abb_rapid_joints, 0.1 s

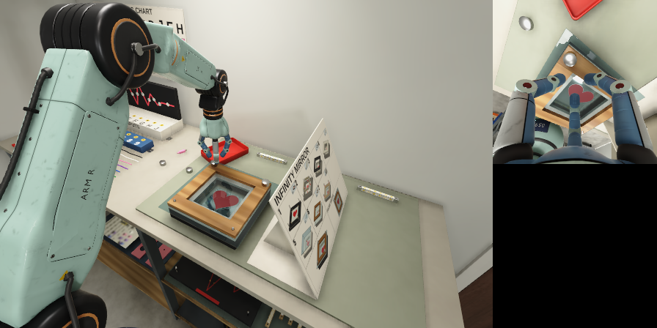R joints 22 29 83 3 60 93, 505 -202 980, 0 0 -100, -43 -90 0, 34, tips 0 -25 147, 21 13 147, -21 12 146. Torso joints 255. Base. Camera -147 -245 1445, 79 -8 -61, -7 -100 3
MoveAbsJ [21.5,28.9,83.2,3.4,59.8,92.5], vmax, fine, tool0;
g_MoveTo 33.7;
Set_thumb [0.0,-25.1,146.5];
Set_index [21.5,12.6,146.9];
Set_middle [-21.4,12.0,146.1];
Set_torso [254.7];
Set_base [0.0,0.0,0.0];

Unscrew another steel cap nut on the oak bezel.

MoveAbsJ [26.4,28.5,84.0,3.7,59.9,115.8], vmax, fine, tool0;
g_MoveTo 33.8;
Set_thumb [0.0,-25.1,146.3];
Set_index [21.6,12.6,146.1];
Set_middle [-21.7,12.1,146.2];
Set_base [-0.1,-0.1,0.0];
